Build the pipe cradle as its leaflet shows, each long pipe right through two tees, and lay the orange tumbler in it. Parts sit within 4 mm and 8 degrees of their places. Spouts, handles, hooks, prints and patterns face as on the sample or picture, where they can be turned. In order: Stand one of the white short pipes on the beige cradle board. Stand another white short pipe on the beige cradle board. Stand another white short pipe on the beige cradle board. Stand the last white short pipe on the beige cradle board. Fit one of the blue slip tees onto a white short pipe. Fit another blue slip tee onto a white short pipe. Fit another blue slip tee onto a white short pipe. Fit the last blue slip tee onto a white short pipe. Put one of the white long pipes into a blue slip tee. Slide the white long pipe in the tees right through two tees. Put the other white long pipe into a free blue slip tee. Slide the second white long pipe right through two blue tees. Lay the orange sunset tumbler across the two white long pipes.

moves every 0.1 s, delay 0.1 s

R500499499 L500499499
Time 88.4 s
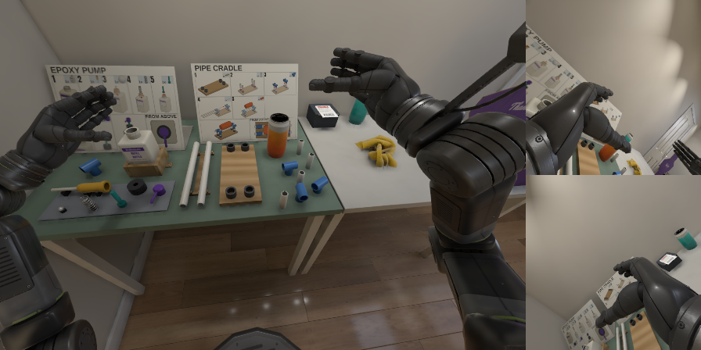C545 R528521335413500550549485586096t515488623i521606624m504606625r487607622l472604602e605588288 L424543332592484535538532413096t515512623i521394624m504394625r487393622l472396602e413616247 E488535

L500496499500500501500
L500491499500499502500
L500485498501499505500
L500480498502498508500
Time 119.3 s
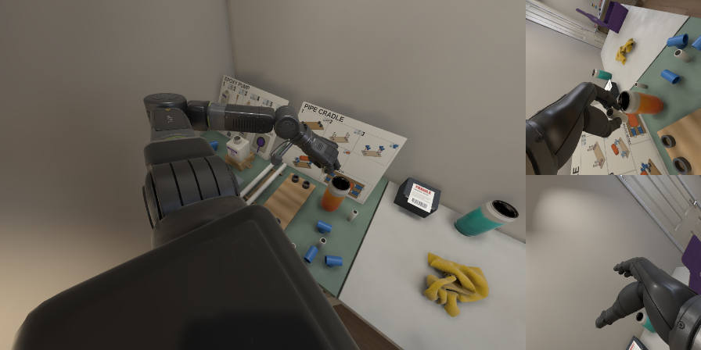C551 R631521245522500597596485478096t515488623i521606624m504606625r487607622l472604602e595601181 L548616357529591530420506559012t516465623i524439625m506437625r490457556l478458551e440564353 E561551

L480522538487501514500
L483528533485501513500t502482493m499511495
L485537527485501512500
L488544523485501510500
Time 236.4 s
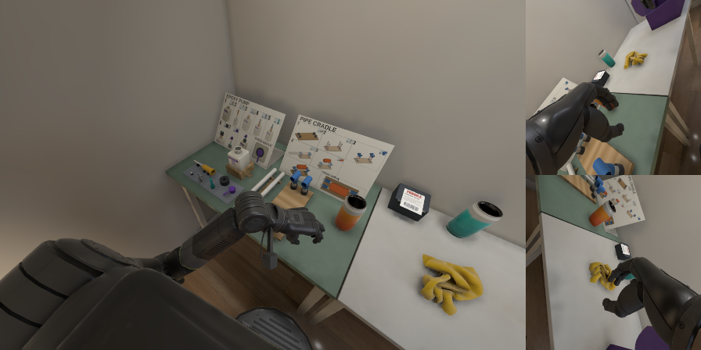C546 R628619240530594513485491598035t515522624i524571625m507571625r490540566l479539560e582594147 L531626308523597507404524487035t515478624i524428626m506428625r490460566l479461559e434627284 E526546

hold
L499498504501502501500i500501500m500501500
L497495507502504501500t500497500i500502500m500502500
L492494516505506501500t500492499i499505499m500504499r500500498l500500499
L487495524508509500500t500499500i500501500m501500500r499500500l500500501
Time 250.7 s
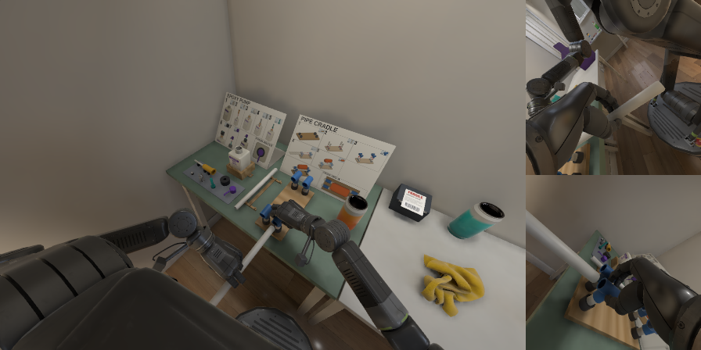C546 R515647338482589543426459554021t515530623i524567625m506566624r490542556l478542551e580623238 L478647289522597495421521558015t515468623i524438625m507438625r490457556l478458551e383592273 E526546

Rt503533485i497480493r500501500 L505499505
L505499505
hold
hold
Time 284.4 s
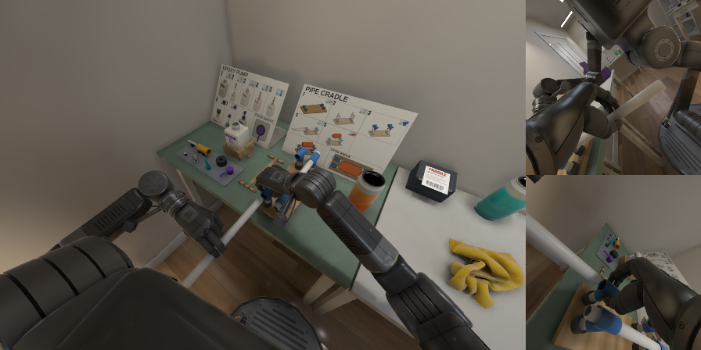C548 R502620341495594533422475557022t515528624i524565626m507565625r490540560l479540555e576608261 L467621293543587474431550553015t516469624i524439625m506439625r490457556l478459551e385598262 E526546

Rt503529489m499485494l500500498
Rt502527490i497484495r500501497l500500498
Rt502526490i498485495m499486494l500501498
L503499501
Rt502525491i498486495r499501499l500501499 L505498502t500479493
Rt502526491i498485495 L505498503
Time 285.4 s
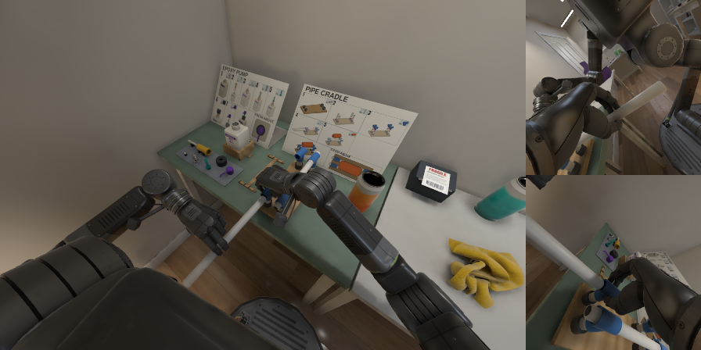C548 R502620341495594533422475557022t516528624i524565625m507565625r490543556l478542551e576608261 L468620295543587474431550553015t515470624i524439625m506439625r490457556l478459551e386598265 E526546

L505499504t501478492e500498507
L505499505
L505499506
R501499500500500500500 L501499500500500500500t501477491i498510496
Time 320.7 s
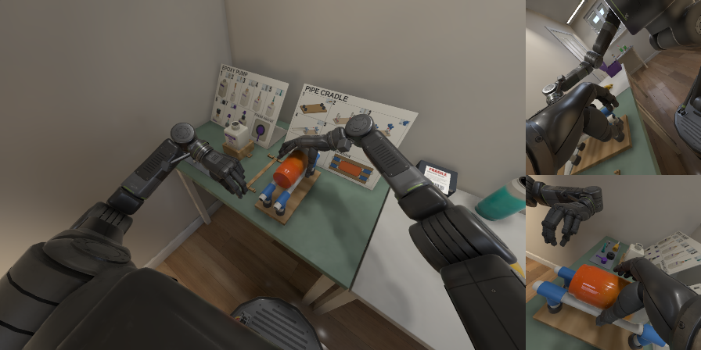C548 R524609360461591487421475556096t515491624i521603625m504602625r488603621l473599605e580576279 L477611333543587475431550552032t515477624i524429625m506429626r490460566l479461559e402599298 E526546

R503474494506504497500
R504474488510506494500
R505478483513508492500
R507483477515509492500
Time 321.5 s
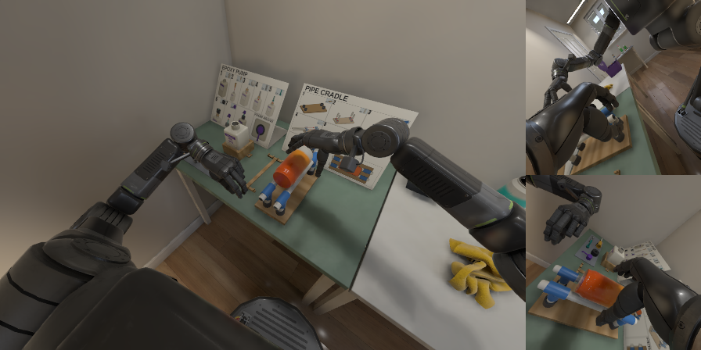C548 R530595345479595523431469566096t515491624i521603625m504602625r488603621l473599605e609572261 L477611333544587475431550552032t515477624i524429625m506429626r490460566l479461559e402599298 E526546

R516502457499513502500
R512507469497510503500
R507509482498507502500
R502506492
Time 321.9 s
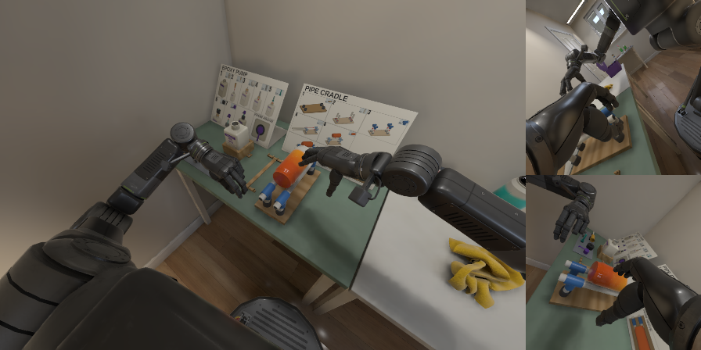C548 R535597332480595525443468576096t515491624i521603625m504602625r488603621l473599605e616575251 L477611333543587475431550552032t515477624i524429625m506429626r490460566l479461559e401599299 E526546

hold
R500500499
R500500499500500500500
hold
hold
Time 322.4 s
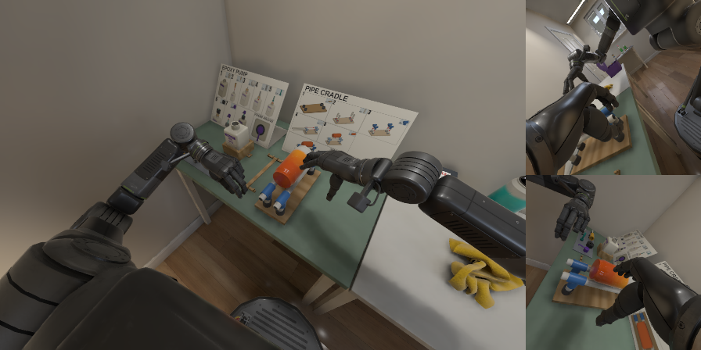C548 R535598332480595525444468576096t515491624i521603625m504602625r488603621l473599605e616576250 L477611333544587475431550552032t515477624i524429625m506429626r490460566l479461559e402599298 E526546

hold
hold
hold
hold
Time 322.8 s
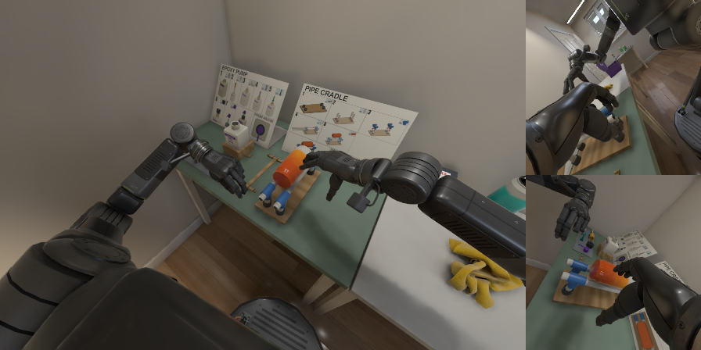C548 R535598332480595525444468576096t515491624i521603625m504602625r488603621l473599605e616576250 L477611333544587475431550552032t515477624i524429625m506429626r490460566l479461559e402599298 E526546

hold
hold
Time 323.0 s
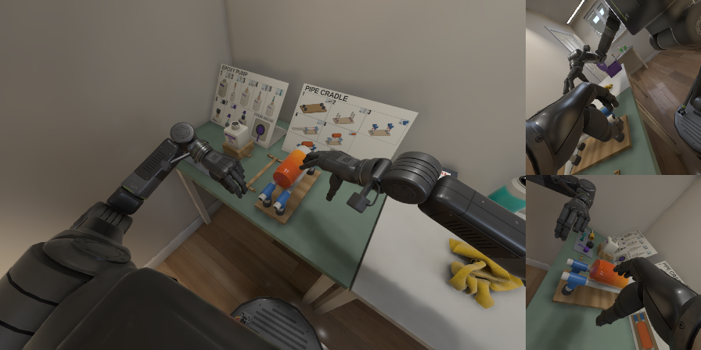C548 R535598332480595525444468576096t515491624i521603625m504602625r488603621l473599605e616576250 L477611333543587475431550552032t515477624i524429625m506429626r490460566l479461559e402599298 E526546

hold
hold
hold
hold
hold
hold
hold
hold
hold
R501499499
done
